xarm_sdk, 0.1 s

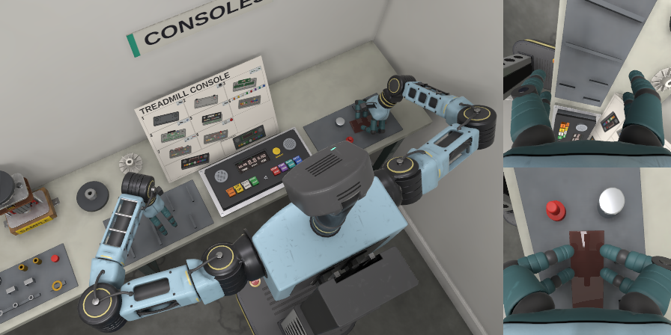R 385 -420 14, 5 40 -92, 99 -14 0, 29, tips 19 -23 109, 19 23 109, -19 26 110, -19 -26 110. L 367 342 131, 0 0 -100, 96 28 0, 112, tips 19 66 131, 19 -66 131, -19 -66 131, -19 66 131. Base. Camera -118 263 1435, 34 -17 -92, -45 -89 0
right.set_servo_cartesian([384.7, -419.7, 13.6, -179.7, -23.8, 82.1])
right.set_gripper_position(222)
right.move_thumb(18.5, -22.7, 108.8)
right.move_index(18.6, 22.7, 109.2)
right.move_middle(-18.6, 25.6, 109.9)
right.move_ring(-18.6, -25.5, 109.8)
left.set_servo_cartesian([367.0, 342.3, 130.7, -180.0, -0.2, 106.5])
left.set_gripper_position(850)
left.move_thumb(18.6, 66.1, 131.2)
left.move_index(18.6, -65.6, 131.3)
left.move_middle(-18.6, -65.7, 131.3)
left.move_ring(-18.6, 65.9, 131.0)
base.move(0.0, 0.0, 0.0)

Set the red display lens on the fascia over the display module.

right.set_servo_cartesian([384.6, -419.5, 23.5, -179.8, -23.8, 82.1])
right.set_gripper_position(225)
right.move_thumb(18.5, -21.9, 109.0)
right.move_index(18.6, 23.0, 109.3)
right.move_middle(-18.6, 19.1, 106.9)
right.move_ring(-18.6, -19.1, 106.8)
left.set_servo_cartesian([367.0, 342.4, 130.6, -180.0, -0.1, 106.5])
left.move_thumb(18.6, 65.7, 131.5)
left.move_index(18.6, -66.0, 131.7)
left.move_middle(-18.6, -66.0, 131.7)
left.move_ring(-18.6, 65.0, 131.5)
